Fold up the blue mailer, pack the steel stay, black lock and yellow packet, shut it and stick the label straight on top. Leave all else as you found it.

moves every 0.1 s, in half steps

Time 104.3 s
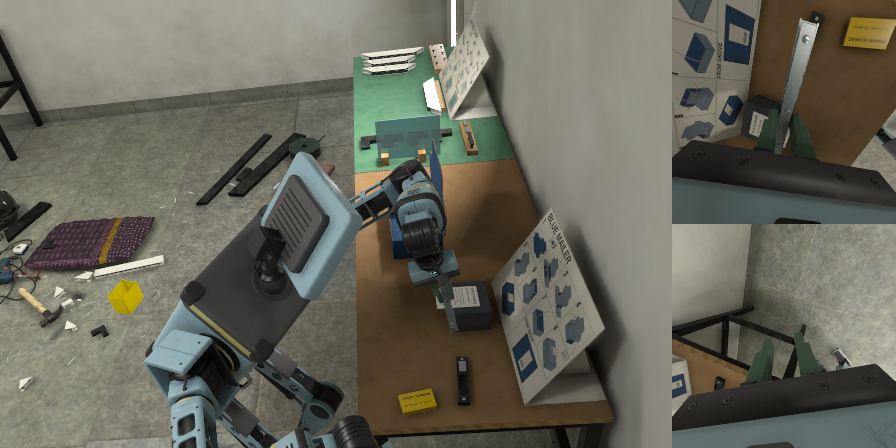C538 R491801408526597500414523454029e403764391 L534779518526596500404526497017e522742594

L500500500
hold
hold
B499501501
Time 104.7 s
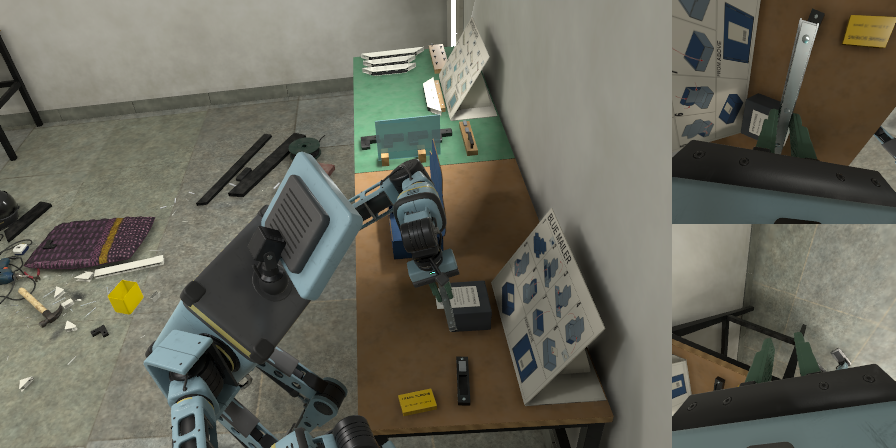C538 R491801408526597500414523454029e403764391 L534779518526597501403526497017e522742593

B498504503
B497508506
B496512509
B494515512
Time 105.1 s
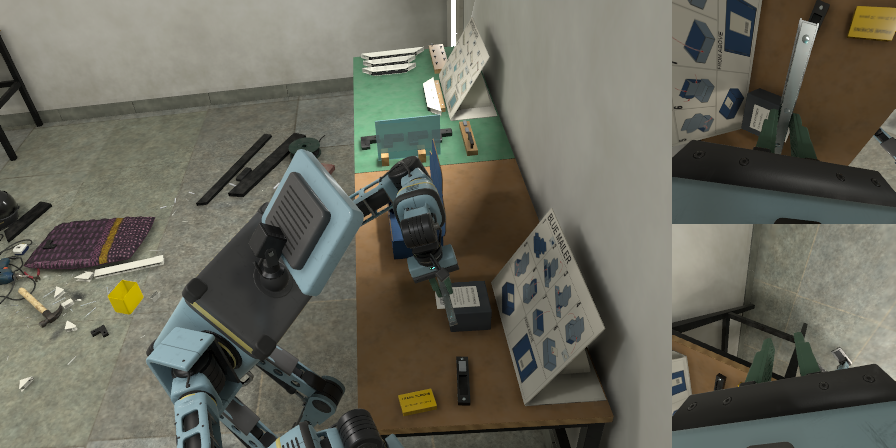C538 R493801412526597501415523453029e406764394 L534779524526597501404526496017e522742599

B493518514
B492521516
B491524518
B489526521
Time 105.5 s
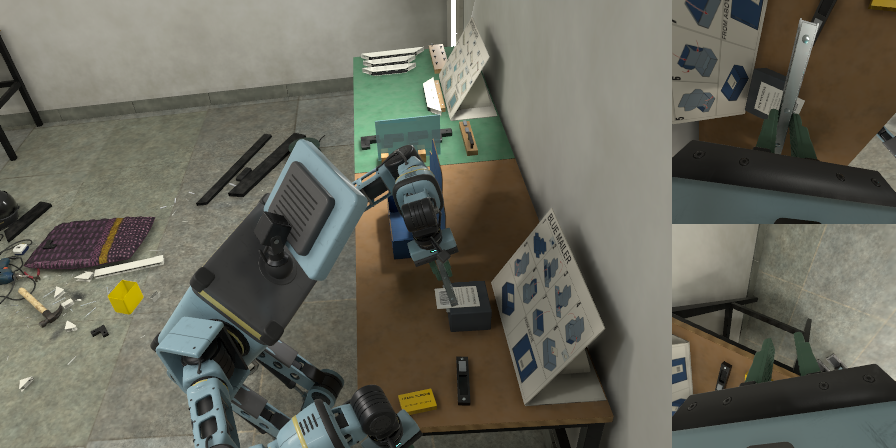C538 R501801427526597502417523449029e414764404 L536779540526597503404526491017e520742614

B488528523
B487531524
B487533525
B486535527
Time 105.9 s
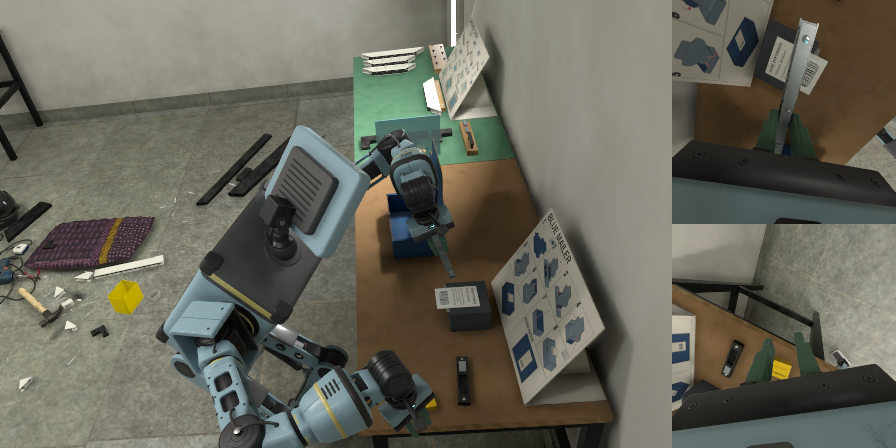C538 R510801449526597504421523443029e425764420 L537779564526597504405526484017e516742637

B485536528
B485537529
B484538530
B484538531
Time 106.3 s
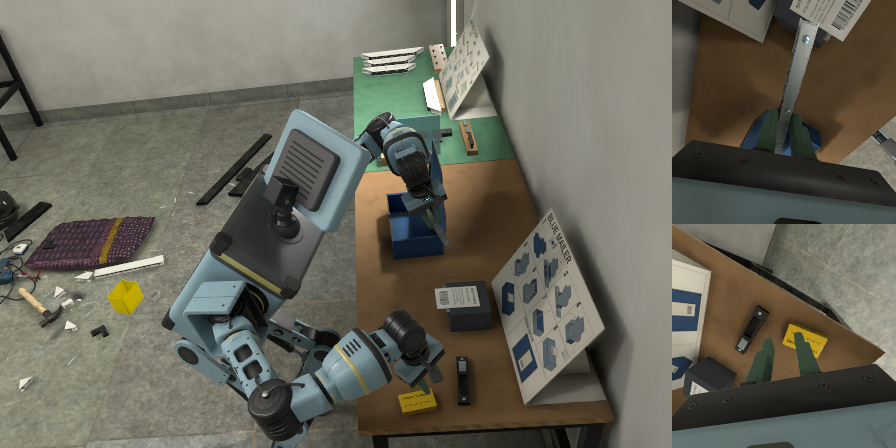C538 R519801476525597506427523436029e437764440 L537779594525597506406526476017e509742664

B484539531
B484539531
B484539530
B484538530
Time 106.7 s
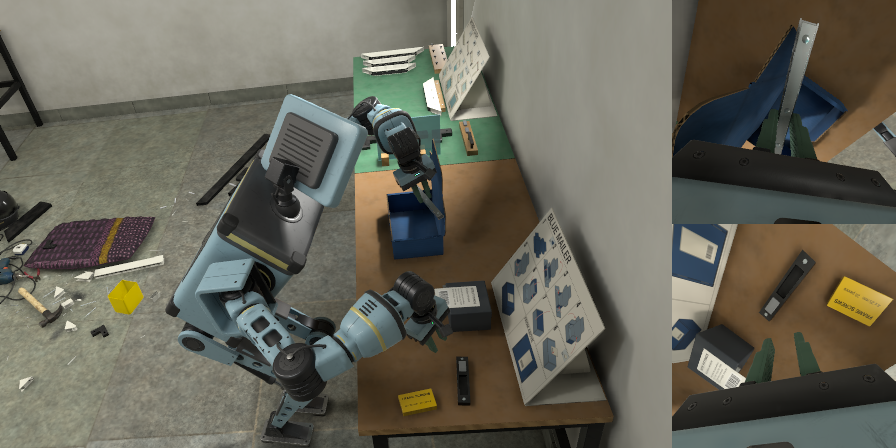C538 R527801506524597508433523430029e448764463 L533779625524597509409526467017e499742693

B484537529
B485536529
B486535528
B487534526
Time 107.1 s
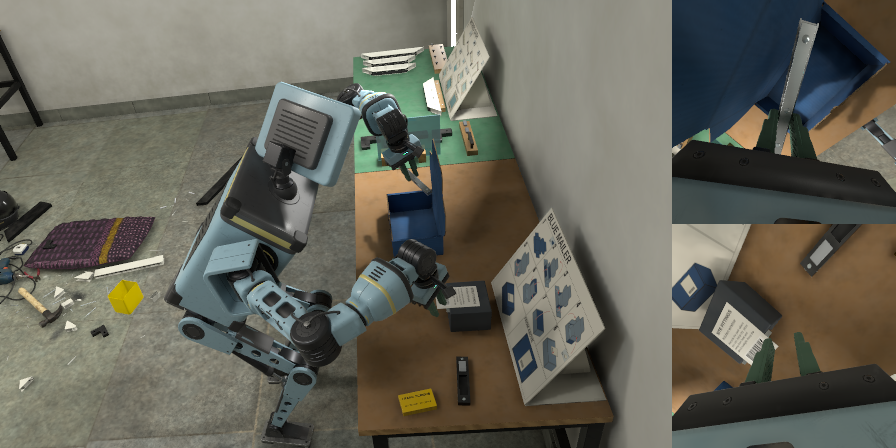C538 R531801535524597510439523424029e457764485 L527779653524597511412526460017e487742718

B487532524
B488529523
B489527521
B490524519
